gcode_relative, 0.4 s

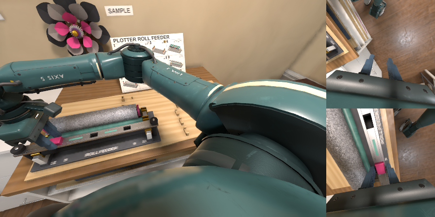R 459 50 967, 0 1 -100, -87 50 0, 32. L 332 329 1047, 0 0 -100, -34 94 0, 37. Base. Head -45 45. Camera 87 -57 1294, 50 -50 -71, -71 -71 0

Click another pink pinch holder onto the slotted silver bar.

T1 G91 G1 X-0.5 Y-0.4 Z8.7
